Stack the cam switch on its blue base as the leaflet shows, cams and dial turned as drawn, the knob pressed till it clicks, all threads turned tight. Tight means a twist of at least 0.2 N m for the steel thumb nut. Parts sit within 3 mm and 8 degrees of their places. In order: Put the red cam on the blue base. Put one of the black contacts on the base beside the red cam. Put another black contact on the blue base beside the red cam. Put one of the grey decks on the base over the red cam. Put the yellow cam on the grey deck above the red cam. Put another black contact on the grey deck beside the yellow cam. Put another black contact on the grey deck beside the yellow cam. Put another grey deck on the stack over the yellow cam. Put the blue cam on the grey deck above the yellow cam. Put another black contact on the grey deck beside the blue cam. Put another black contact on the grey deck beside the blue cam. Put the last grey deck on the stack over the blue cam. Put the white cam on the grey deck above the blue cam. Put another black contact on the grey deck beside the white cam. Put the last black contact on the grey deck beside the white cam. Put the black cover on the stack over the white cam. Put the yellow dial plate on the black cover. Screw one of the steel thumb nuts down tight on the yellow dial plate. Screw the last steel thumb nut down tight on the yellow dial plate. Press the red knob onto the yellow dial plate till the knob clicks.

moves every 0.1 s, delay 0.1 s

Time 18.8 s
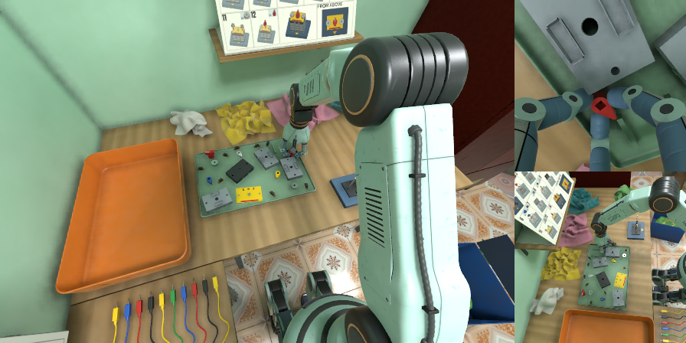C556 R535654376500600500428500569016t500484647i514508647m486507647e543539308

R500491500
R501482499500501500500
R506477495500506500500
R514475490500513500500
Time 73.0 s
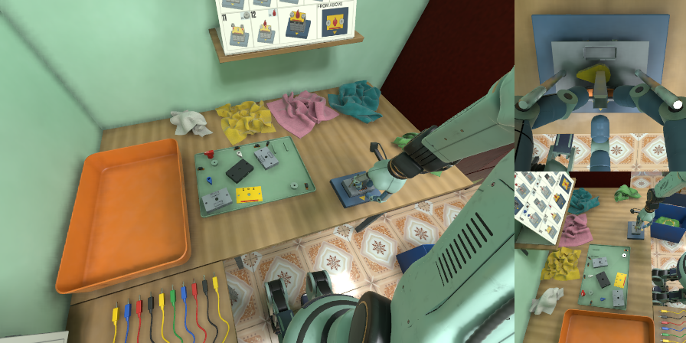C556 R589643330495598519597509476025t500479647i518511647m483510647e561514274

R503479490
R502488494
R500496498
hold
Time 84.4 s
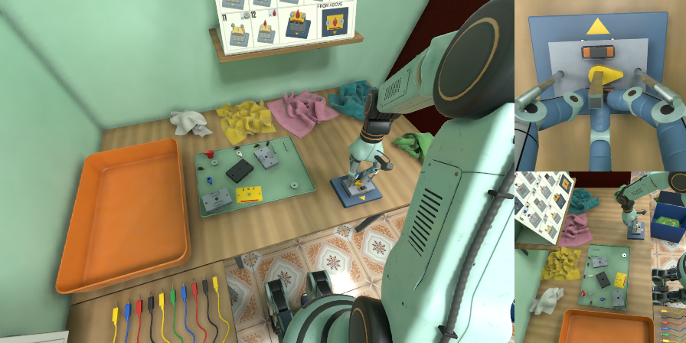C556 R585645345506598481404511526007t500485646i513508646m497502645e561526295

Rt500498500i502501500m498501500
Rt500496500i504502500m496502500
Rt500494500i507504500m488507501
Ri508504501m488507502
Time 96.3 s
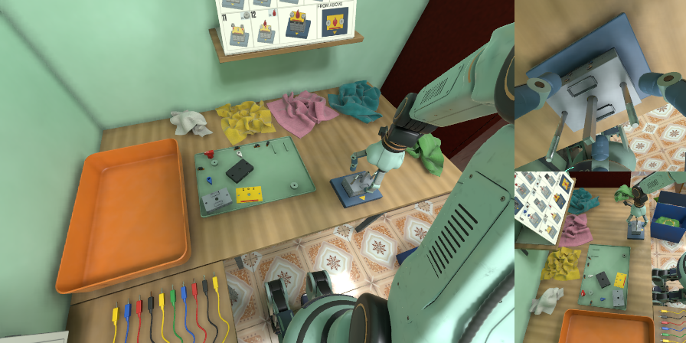C556 R590636338500600500572500430077t500453647i540523647m459523647e561516280

R465479502500473500500t500512500i490494500m511494500
R451495503499463500500t500513500i489494500m511494500
R442506504500457501500t500513500i489494500m511493500
R439511504500455501500t500503499i497498499m503498499
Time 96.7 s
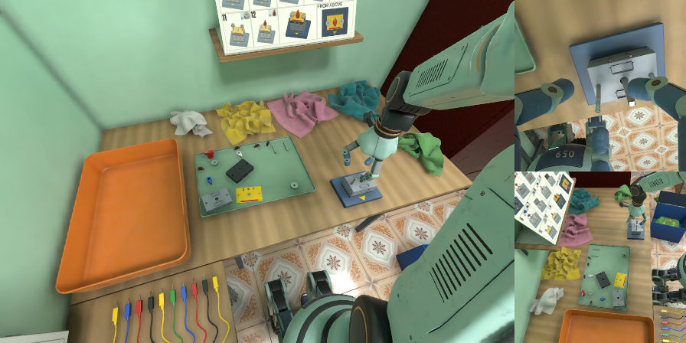C556 R576626339501600500592500460051t500467647i530517647m471517647e555513272

R439511504500454501500t500506498i492495497m509495497
R439511504500453501500t500502499i498499499m503499499
R440511504500454501500t500507499i494496499m507496498
R437512504500453501500t500509498i491495497m509494497
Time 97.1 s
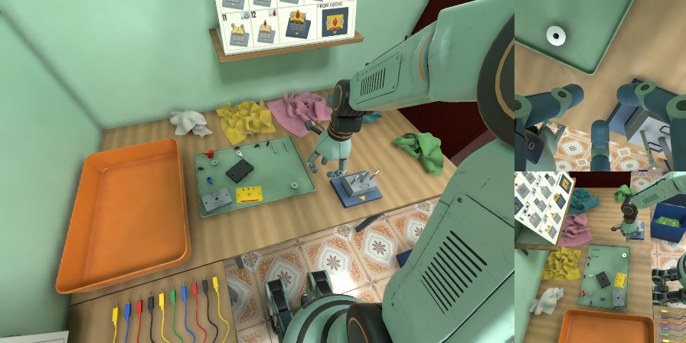C556 R549631341501600500596499528033t500475646i521512645m479512645e550514274

R438512504500454502500t500500501i499500501m500500501
R439511504500454502500t500500501i499500500m501500500
R440511505500454501500t500495502i504502503m495503503
R438512504500454501500
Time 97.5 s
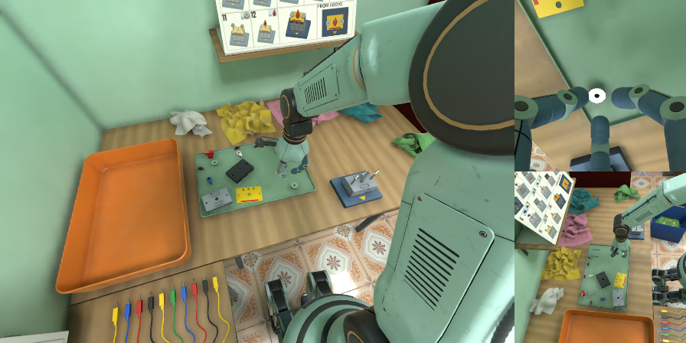C556 R522636343501600500554499584025t500479646i518511645m483510645e542517280

R438512504500454502500
R438512504500453502500
R438512504500453501500
R439511505500455501500
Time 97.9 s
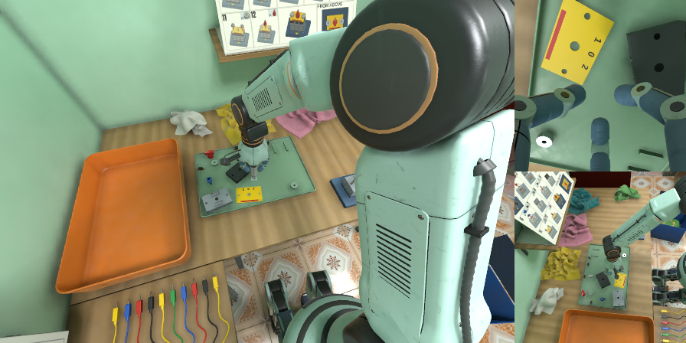C556 R495640345500600500486500599030t500476647i520512647m480512647e530524287

R440511504500456501500
R448510503500460501500
R456509503500466501500
R467506503500475501500
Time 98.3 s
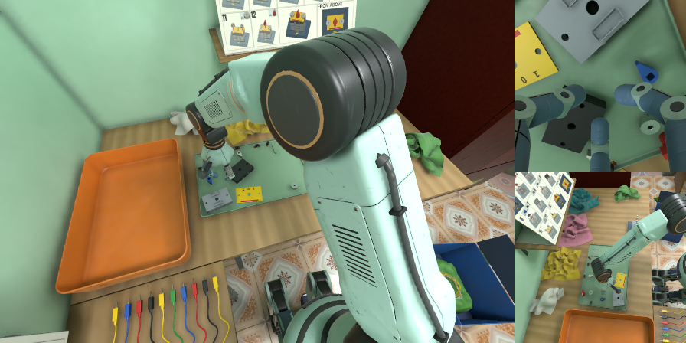C556 R469645346501600500428501569030t500476647i520512647m480512647e517534293

R478504502500484501500
R489502500500492501500
R497501500
hold
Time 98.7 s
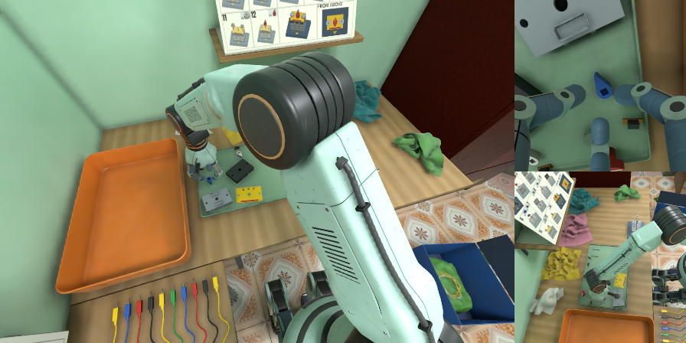C556 R459647347500600500412500547030t500476647i520512647m480512647e510539294

hold
R500500500500500500500
hold
R500504500500501500500
R500512500500502500500
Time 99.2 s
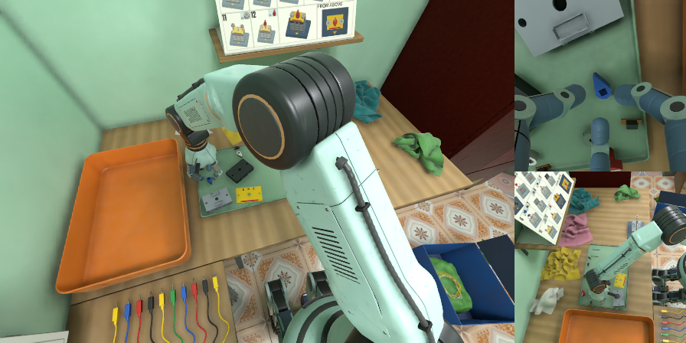C556 R459647347500600500412500547030t500476647i520512647m480512647e510539294

R500517500500503500500
R500517500
R500512500
hold
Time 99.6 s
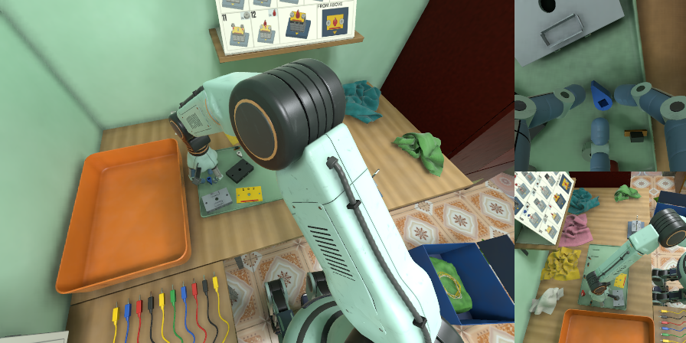C556 R459653347500600500413500550030t500476647i520512647m480512647e509542296

hold
Rt500505500i495497500m505497500
hold
Rt500506500i495497500m505497500
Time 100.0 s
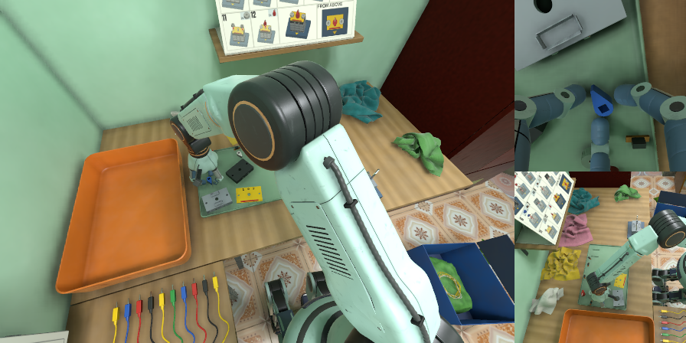C556 R459654347500600500413500550029t500477647i519511647m481511647e509542296

Rt500506500i494497500m505497500
Rt500505500i495497500m505497500
Rt500501499i498499499m502499499
Rt500501499i496498498m503499498
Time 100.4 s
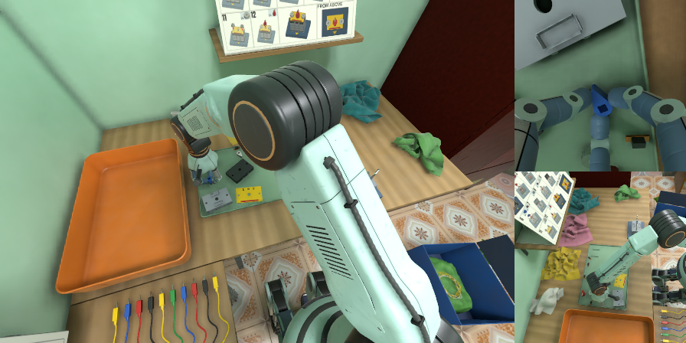C556 R459654347500600500413500550016t500484647i514508648m485508648e509542296

hold
hold
R500492500
R501483500m503500499
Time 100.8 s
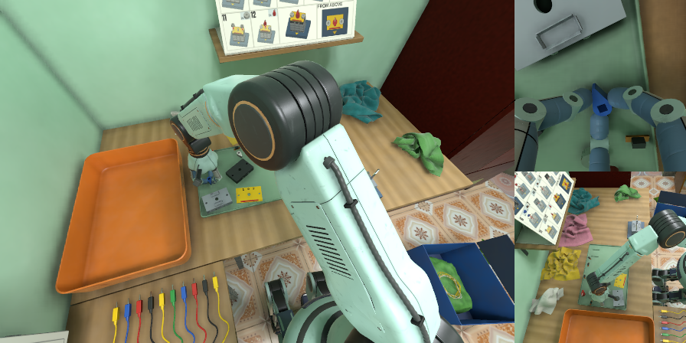C556 R459654347500600500413500550016t500484647i514508648m486507647e509542296

R510477500500504500500
R522478499500508500500
R538482497500514500500
R552486496500520500500
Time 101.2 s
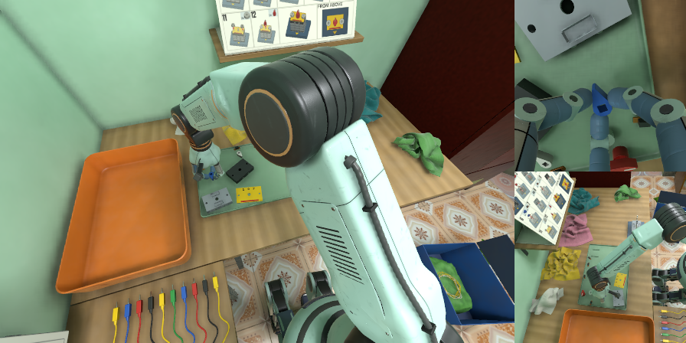C556 R463646347500600500416500555016t500484647i514508648m486507647e513536294

R560488495500522499500
R562489495499523499500
R560489495499523499500i497497498
R561489496500523499500
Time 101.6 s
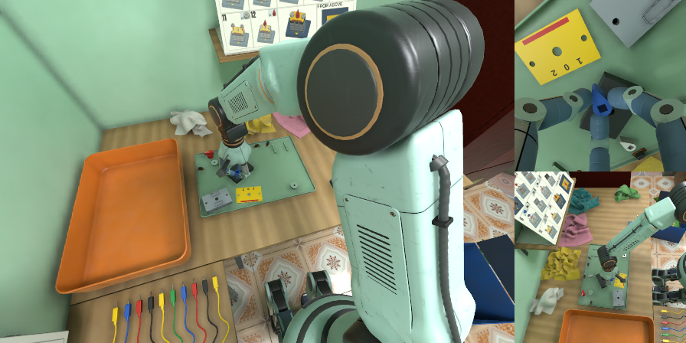C556 R488640345499600501438499579016t500484647i514508648m486507647e528525288

R561489496500523499500
R563488495500524499500i496498498
R563488495500524499500
R562489496499523499500
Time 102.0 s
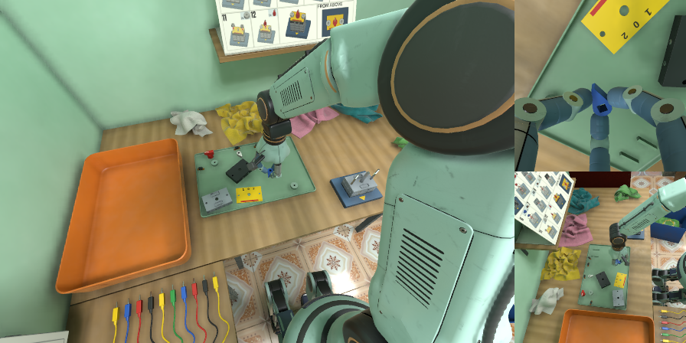C556 R516635343499600501470499595016t500484647i514508647m486508647e540517280

R562489496499523499500
R561489496500523499500
R562489495500524499500
R561489496500523499500
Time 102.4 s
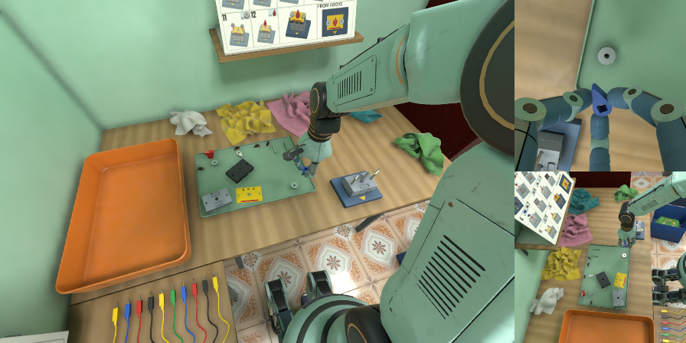C556 R543630340499600501505499600016t500484647i514508647m486508647e549513273

R563489496500523499500
R562489496499523499500
R558489496499522499500
R551492497500519499500
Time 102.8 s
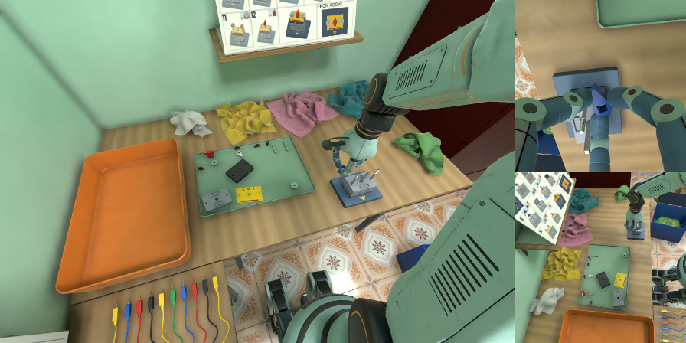C556 R570625338499600501539500592016t500484647i514508647m486508647e554512270

R535500498500513499500
R521507500500507499500
R509507501500503499500
R502503500
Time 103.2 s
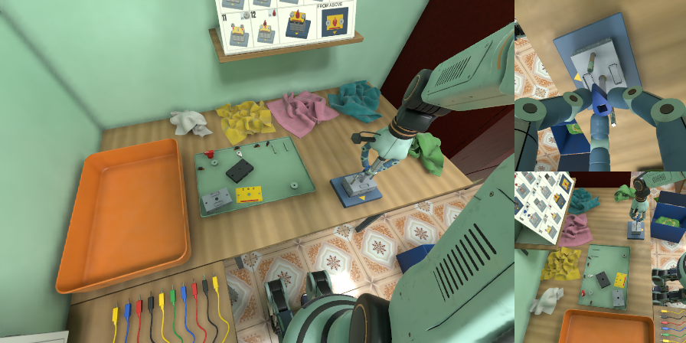C556 R586625337499600501558500582016t500484647i514508647m486508647e557513272

hold
hold
R500503501499501500500
R500507501
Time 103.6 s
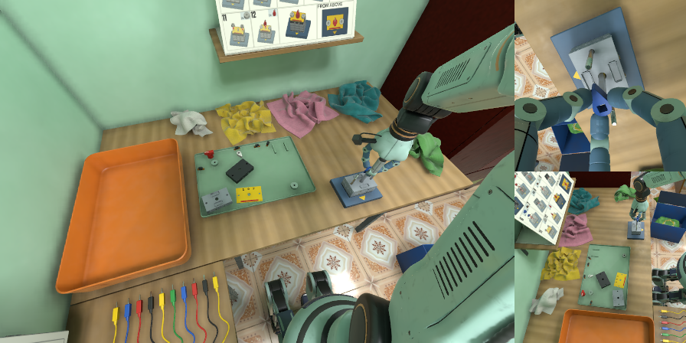C556 R587626337500600501558499581016t500484647i514508647m486508647e558513272

R500508501499501500500
R500506500
R500503500
R500501500
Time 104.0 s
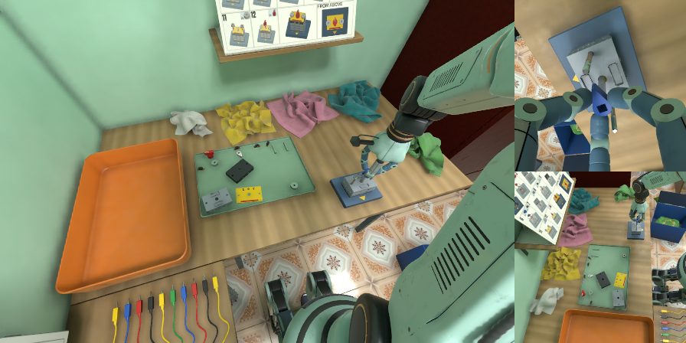C556 R587628337500600499560501580016t500484647i514508647m486508647e558514274

hold
hold
R500510500
R500519500
R500522500
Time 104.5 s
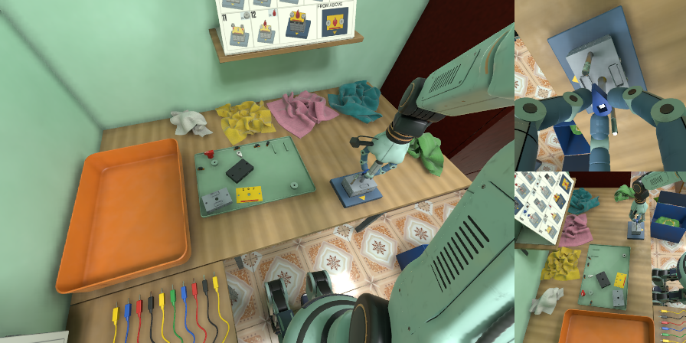C556 R587630337500600500560500580016t500484647i514508647m486508647e559514276

R500521499
R500516500
R501511500
R500506500
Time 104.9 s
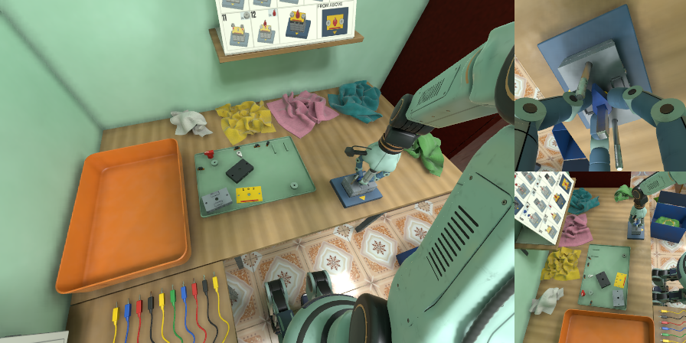C556 R587639337500600499559501580016t500484647i514508647m486507647e561517280

R500502500
hold
hold
Ri498499500m502500500
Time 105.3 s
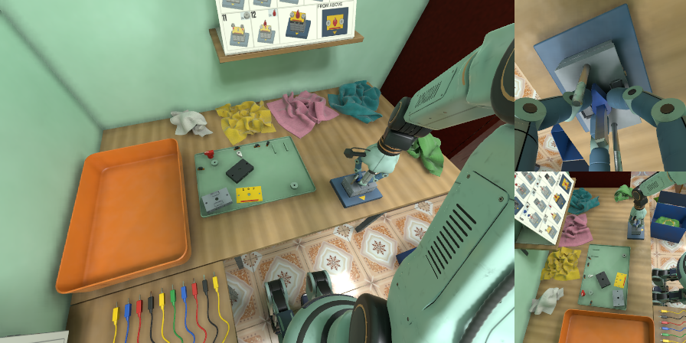C556 R587640337500600500559500580016t500484647i514507646m486507647e561517281

Rt500501500i499500500m500500501
Rt500498500i502501500m498501500
Rt500495500i504502500m496502500
Rt500493499i506504500m493504499
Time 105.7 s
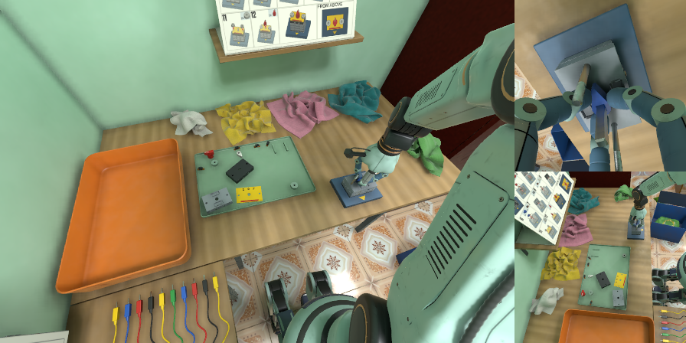C556 R587640337500600500559500580017t500483647i514508646m486508647e561517281

Rt500493500i507505501
Rt500493501i504503501m497502500
Ri501501500m500501500
R500495500t500500501
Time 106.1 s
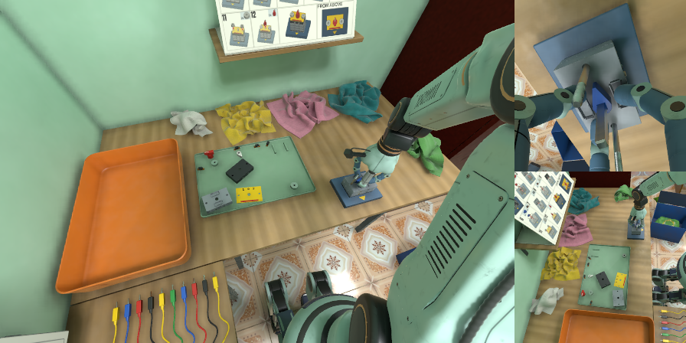C556 R587641337500600500560501580031t500476646i520512647m479511646e561517281

R500486500t500502500
R499473501
R497460501500501500500
R485467508500506500500
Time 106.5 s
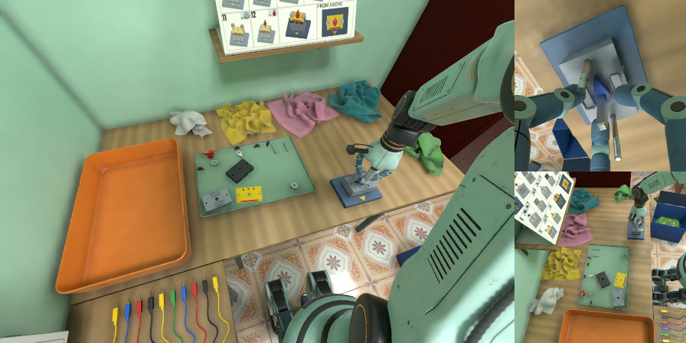C556 R587634337500600500560500580030t500476647i520512647m480512647e560515277

R465491520501515500500
R450508529501521500500
R446514530501522501500
R446515530501523501500
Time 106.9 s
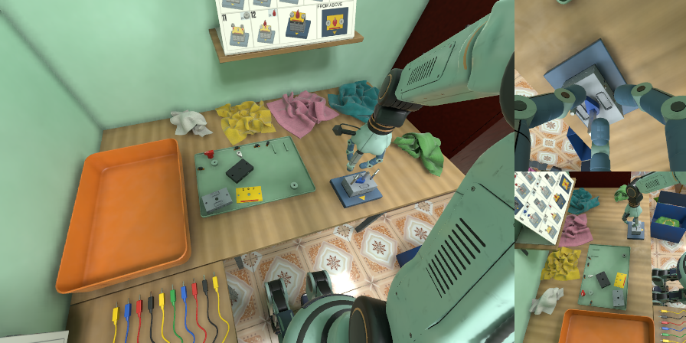C556 R574628345500600501574499567030t500477647i520512647m480512647e555514276

R447514529502522501500
R447514529502522502500
R446515530502523502500
R445515531502523502500
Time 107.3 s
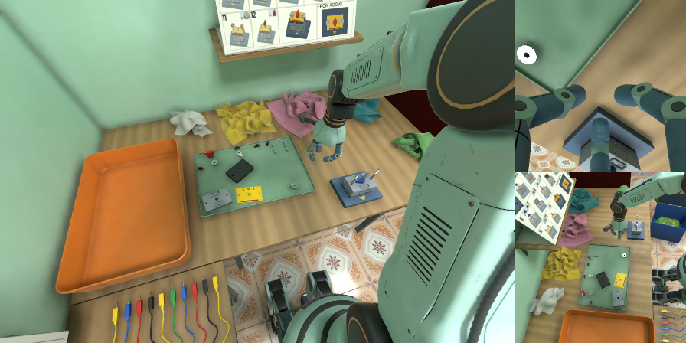C556 R550633358500600503592499539030t500477647i520512647m480512647e550520286

R446515530502522502500
R446515530502523502500
R445516531502523502500
R448515529502521502500
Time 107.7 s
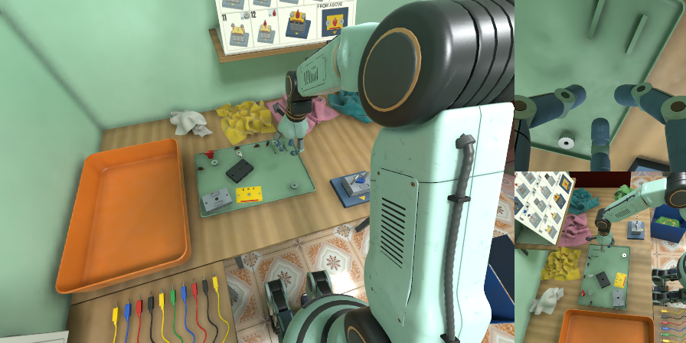C556 R526640371499600505600501505030t500477647i520512647m480512647e541529298

R452514527502520502500
R461511522502517502500
R470508516502512502500
R483505509501507501500
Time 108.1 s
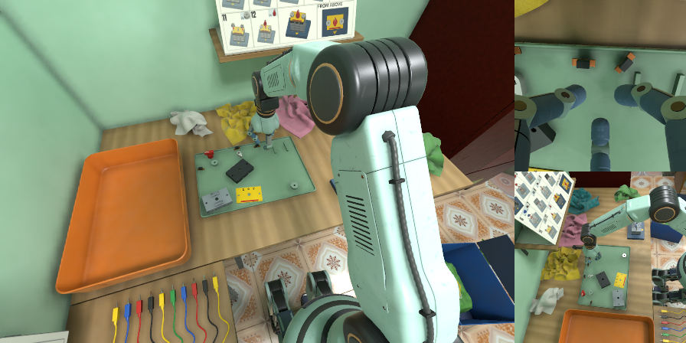C556 R506645383499600507597503475030t500477647i520512647m480512647e531541307

R493502504
hold
hold
hold
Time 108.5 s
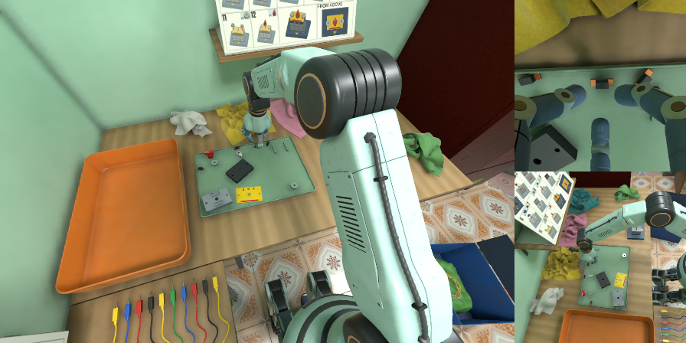C556 R501646385498600508595504469030t500477647i520512647m480512647e529544308

hold
R502509500
R502517499
R501518499
R501515499
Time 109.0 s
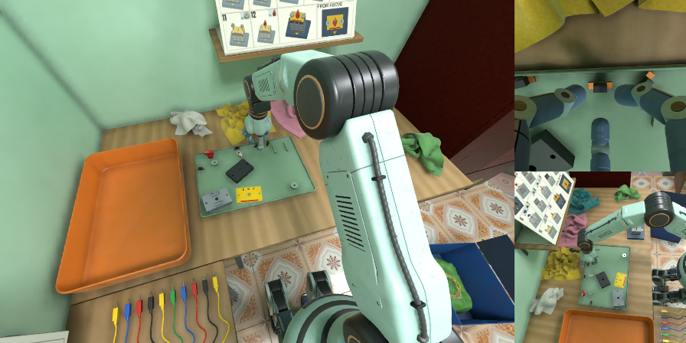C556 R502650385498600508595504469030t500477647i520512647m480512647e529545309

R501508500501500500500
R500503500
hold
Rt500505500i496497500m504498500
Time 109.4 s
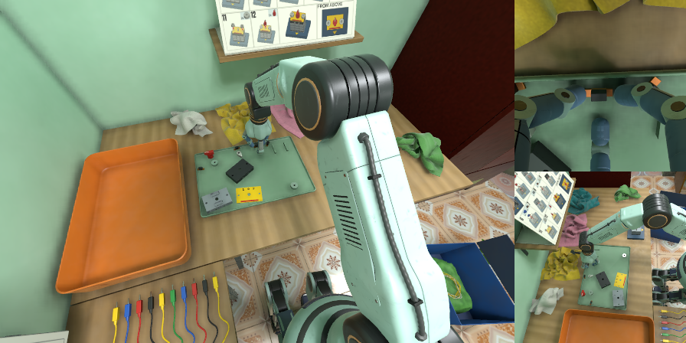C556 R502654385498600509595504469030t500477647i520512647m480512646e529546310

hold
Rt500505500i496497500m503497500
Rt500505500i495498500m503497500
Rt500505500i495498500m503498500
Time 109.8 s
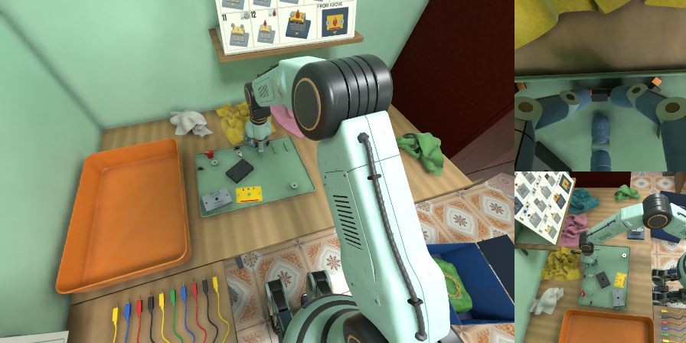C556 R502654385498600509595504469021t500482647i517509647m484510646e529546310

Rt500501500i499500500m504498501
Rt500499499i500499499m504498500
Rm504498500
Rm505497500
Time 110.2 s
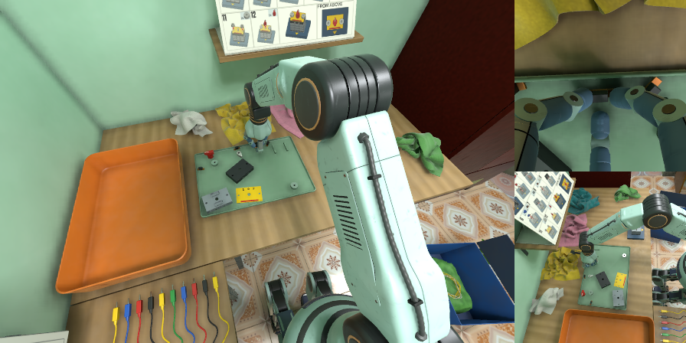C556 R502654385498600509595505469016t500483647i515510647m488507647e529546310

hold
Rm504497500
Rm505497500
Rt500501500i497498499m502499499
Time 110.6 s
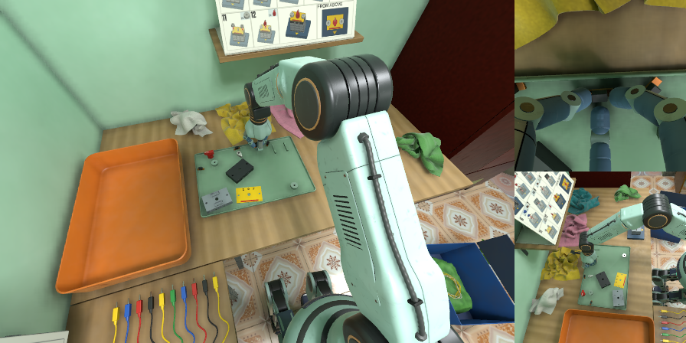C556 R502654385498600509595505469013t500483646i516509647m492504647e529546310

hold
Rt500502500m500500499
Ri497498499
Rt500502499
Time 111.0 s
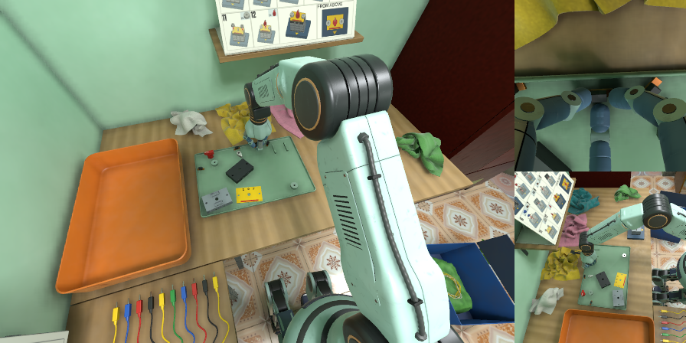C556 R502654385498600509595505469011t500483647i515509647m495503646e529546310

hold
hold
R500491500t500503499i496497498m501499499
R502481499m502499499
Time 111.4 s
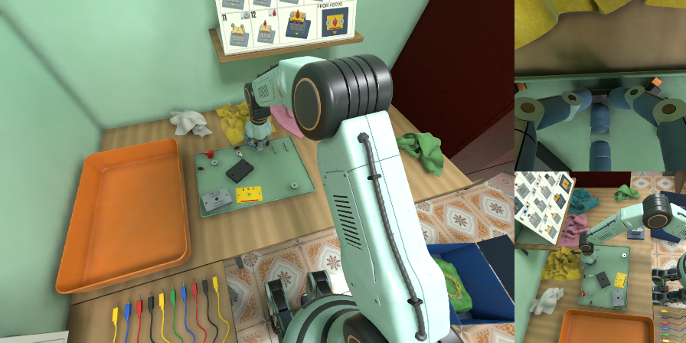C556 R502654385498600509595504469010t500483646i515509647m495503646e529546310

R509476494
R520475486500499500500
R534478477501499500500
R545480469502499500500
